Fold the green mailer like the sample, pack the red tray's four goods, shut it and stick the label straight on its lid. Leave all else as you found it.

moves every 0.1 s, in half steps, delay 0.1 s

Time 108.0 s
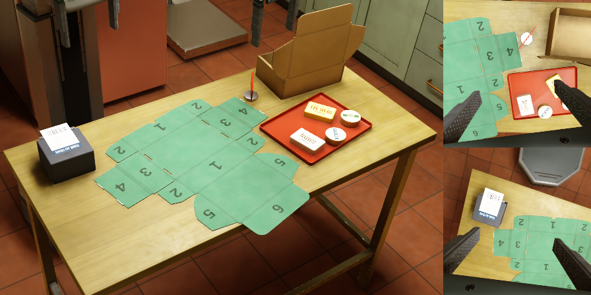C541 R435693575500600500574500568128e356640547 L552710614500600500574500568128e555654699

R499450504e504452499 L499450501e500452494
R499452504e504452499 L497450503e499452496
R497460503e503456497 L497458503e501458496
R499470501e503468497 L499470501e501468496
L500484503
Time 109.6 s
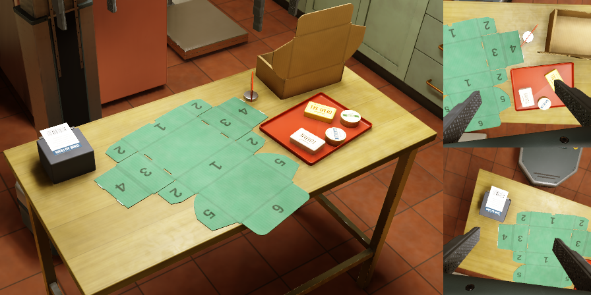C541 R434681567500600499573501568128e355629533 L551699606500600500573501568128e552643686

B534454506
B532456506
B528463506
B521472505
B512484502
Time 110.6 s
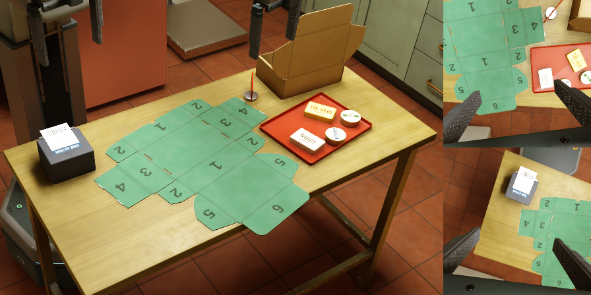C541 R432681536500600500571500570128e354629504 L548699579500600500571500570128e548643663

hold
hold
hold
hold
hold
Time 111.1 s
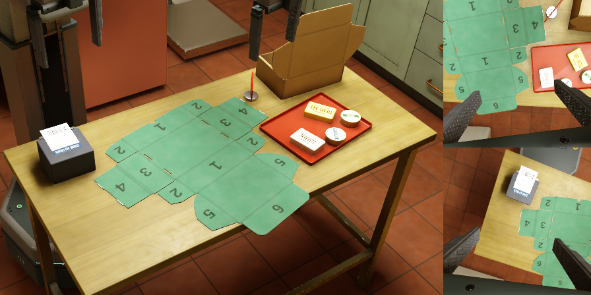C541 R431682535500600500571500570128e354629504 L547699577500600500571500570128e548643662

hold
hold
R520536497501500499495 L497538511499500501494
R541574496501500499490 L495576521499498501488
R558602497501498499500 L497606528497498503500
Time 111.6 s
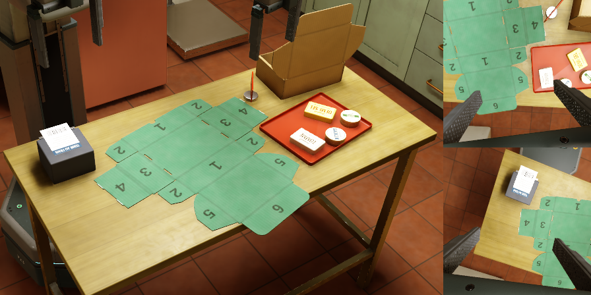C541 R433685535500600501571499570118e356632502 L547703578500600500571500570116e549646664

R565606495501498499496e555550485 L498610530497498503494
R564608494501498496500e553550488 L497612531497500503500e512558536
R561606494501500496495 L494610531497500503493e511556534
R558606494501500496500 L492610530497498503500e508556528
R560606492501500496495 L494610528497498503494
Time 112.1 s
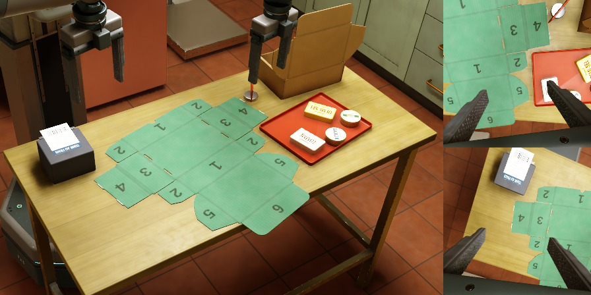C541 R447709533501600502571498571109e368643500 L547727584498600498571503571103e552659672

R561610491 L495612530497498503500
R562608492501498496495 L497610528494498503494
R561608494 L495610530
R561606494501498496496e555562505 L495610530497498503494e498556521
R561606494e558560508 L494610528497500503500e497554517
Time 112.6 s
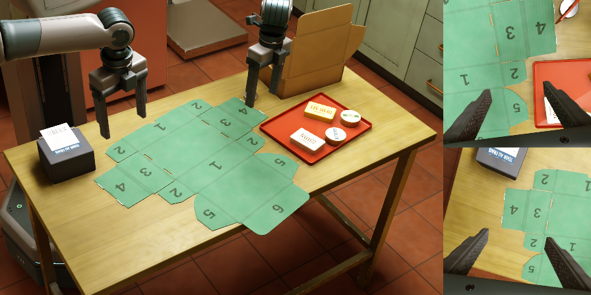C541 R461734531503600504570495571095e381658500 L546753590496600495569506572085e552673678

R561608491501500496495e558562511 L495604527497498503500e496552515
R561608491501500496500 L495572518
R561606491501498496495
R561606491501498496500
R557600492
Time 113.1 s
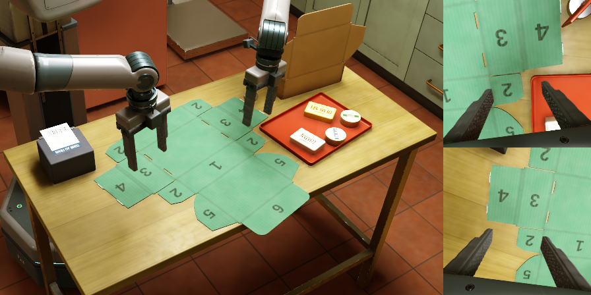C541 R475758529504600506569493572085e393672503 L545770595494600494569508572085e552679681

R538570494
hold
R504506499
hold
hold
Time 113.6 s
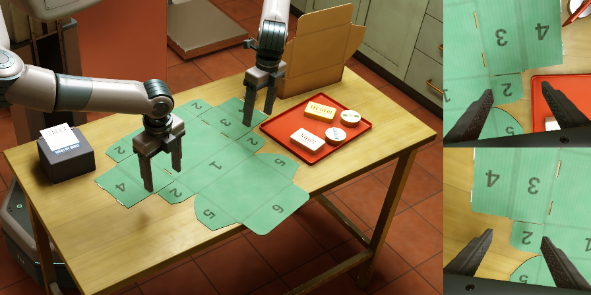C541 R482770528505600506569492572085e398678505 L545769594494600494569508572085e552679681

hold
hold
L496498501
R497496500
hold
hold
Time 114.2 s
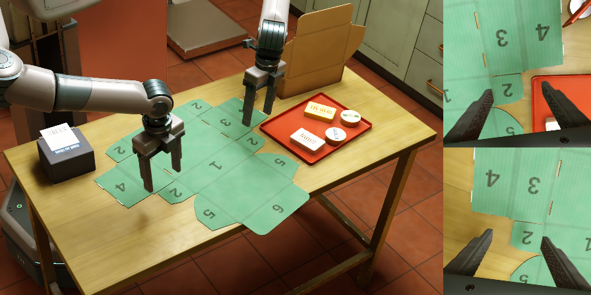C541 R482769528506600506569492572085e398678505 L545769595494600494569508572085e552679681

hold
R503516503501500499477 L497516494500502500477
R507534504501500499460 L496534490500502500460
R510550504501500499467 L495548486500502500467
R511550503 L496550484
R508544503 L497542489497500500500
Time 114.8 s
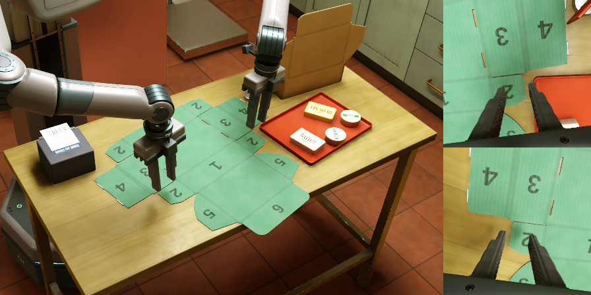C541 R483775528506600507569491572040e400682507 L545776593494600494569508572040e551683678

R503534503 L496534496
R499528501 L499526501
R499524501 L497524500
R499520501 L497520500
R500514500 L497514500
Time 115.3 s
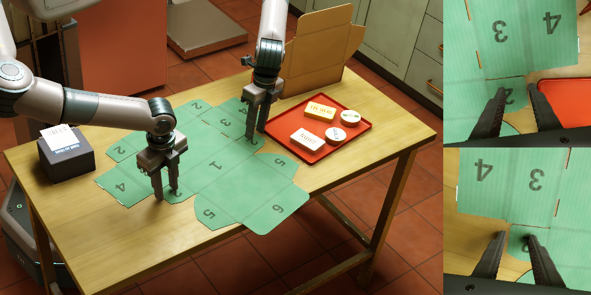C541 R484783529506600507569491572040e401687508 L545783592494600493569509571040e550688677

R503508506 L496506499
R507504510 L492502494
R510504513 L490502493
R511502514 L489502491
R508498511 L490496493e499498487
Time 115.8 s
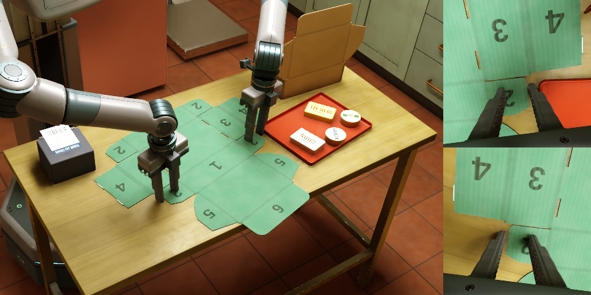C541 R485784529505600506569492572041e403687509 L544784591494600494569509572041e549688675

R504492507 L492490494e500494492
R501488501503496497500 L486486497499498501500e501492496
R501486496504494496500 L479486498499494501500
R506488486503488497500 L472488497499488501500
R512492475503486497500 L469492491497486503500
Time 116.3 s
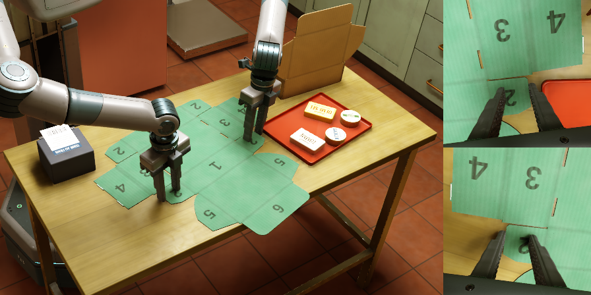C541 R485783529506600506568491573041e403686509 L542783591495600494568508573041e550687675

R519496462501482499500 L472496483497484503500
R525496457501482499500 L476498476497484503500
R526496452501484499500 L479498470499484501500
R526496452501486496500 L481496466499484501500
R521496452501488496500 L481496463499488501500
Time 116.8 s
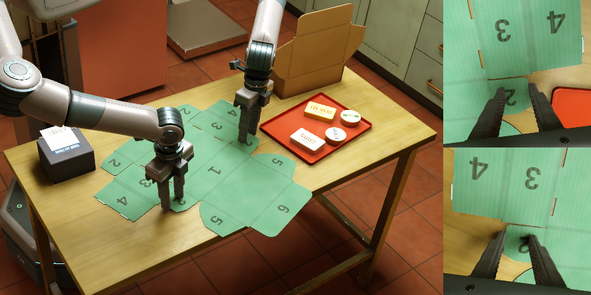C541 R489783519504600507558491581041e406687510 L538783587495600493558508581042e549688672

R512496455501490496500 L479496459497490500500
R502496456501492499500 L478496454
R494498459 L477496453
R489498460 L478496449
R486498460 L481496446
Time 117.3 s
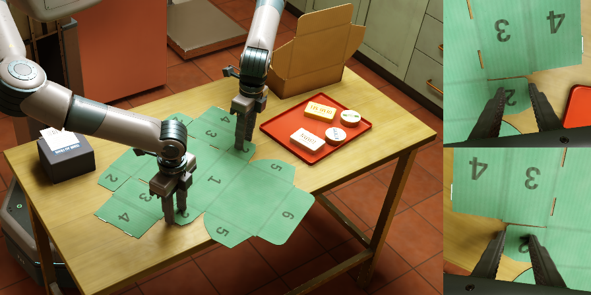C541 R490783508504600508553491584041e406687511 L535783579496600493553508584041e547689664

R489498457501502499500 L490494440497502503500e482502442
R495498455501504499500 L497494436497504503500
R502496459 L507494441
R506496469501504499500 L508496451497504500500
R506496486 L506496469
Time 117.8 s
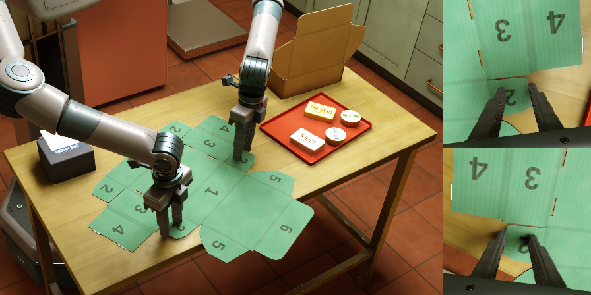C541 R489783497504600508555491583041e407688511 L535783568495600493555508583041e544689653

L500496483
R503496506
hold
hold
R505478511503500497500 L492476491496500501500
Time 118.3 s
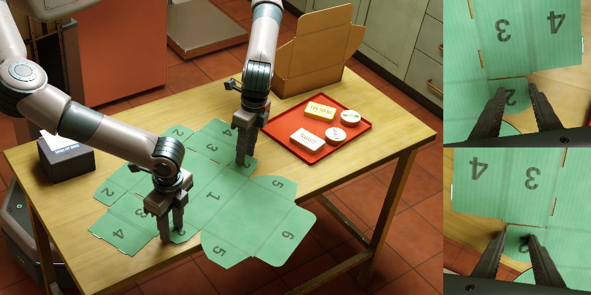C541 R489783495504600507556491583041e407688511 L536783565495600493555508583041e543690651

R510458516504500496500 L489458489
R514444523 L483444480494502503500
R518444533504498496500 L478444474494502503500
R523450539504498496500 L475448466493500504500
R526458544507500496500e515480504 L469456460
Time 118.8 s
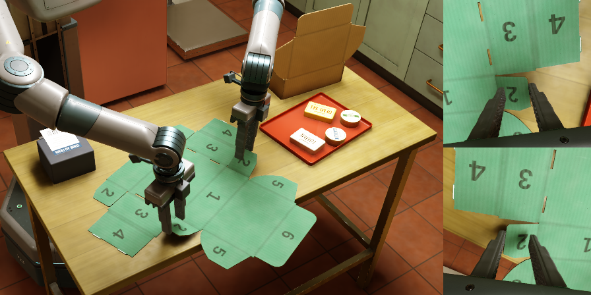C541 R491774498506600508556490583042e407683510 L534774562495600492556510582042e544685650

R530468549507500496500 L468466456494500506500
R533474554509500494500 L464474451493500504500e486490463
R535486556511498492500 L463484447489500508500
R536494560517498489500 L461492446484500510500
R537506561520500486500 L461504446480500514500
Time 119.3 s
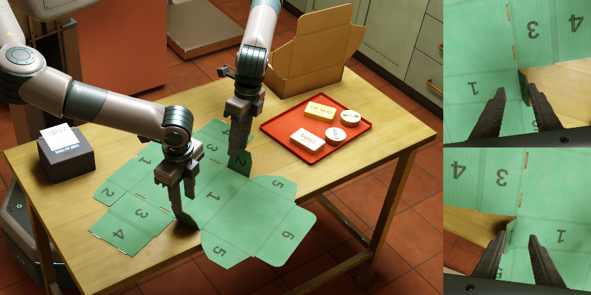C541 R497766507509599513555485582041e409680511 L528766553492599487555515582041e541683644

R536518560523500486500 L463516447479500515500
R532530553524500485500 L465528453477500517500
R528540546524500485500 L470538457476500515500
R521550536524500485500 L475550466477500514500
R521544533521500485500 L478546469477500514500
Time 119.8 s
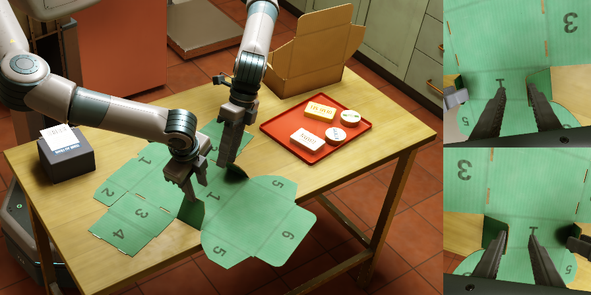C541 R505771518519594529553466578040e410689513 L521771542481594472552534578040e539692645

R511546526516500488500 L483546480481500510500
R507546521510500490500 L487546487487500507500
R504536513 L492536494493500504500e487528496
R503516506 L496518499
R496488496496500504500 L501486507503500497500
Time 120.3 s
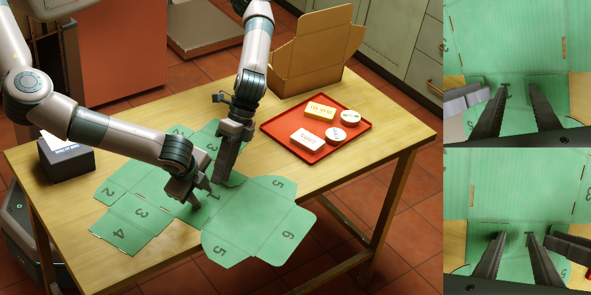C541 R507779522526589538549455574040e410696515 L518779538475589462550545574040e538699646

R489460486490500507500 L508458517513500493500
R478436469480500514500 L521434533520500486500
R467424457473500518500 L528422546527500482500
R458430448470500521500 L534432559530500479500
R451444438471500519500 L540444570530500479500e511434492
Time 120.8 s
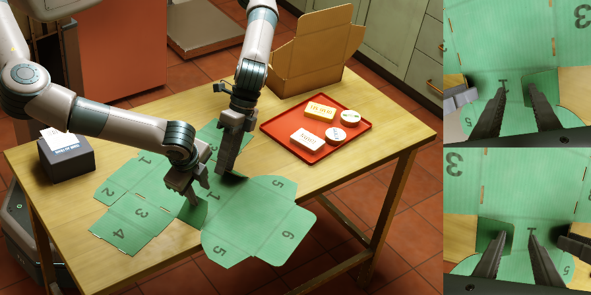C541 R504769517518595526553469579040e409684511 L522769543483595474553532579041e541688645

R433462428477500517500 L544464588524500485500e521448522
R416476422483500511500 L544478608519500488500
R401490421487500510500e437476469 L538490622514500492500
R396496425490500507500 L532496625511502495500
R392512435 L521512625507502496500
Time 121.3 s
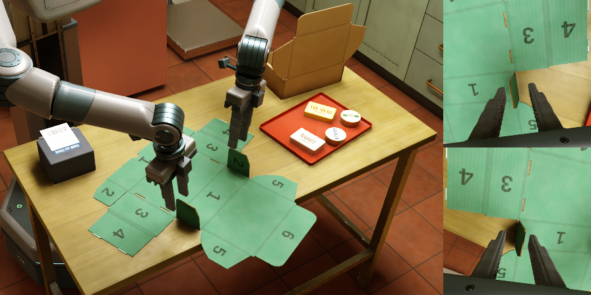C541 R487763500508599511555486582040e398676505 L531763565493599489555513582040e547679658

R390528447497500503500 L509530622
R390546459 L497548617503500500500
R392556469500500500500 L488556612500500503500
R393562476501500499500 L484562607e506526592
R401562479503500497500 L484562599497500503500e502524585
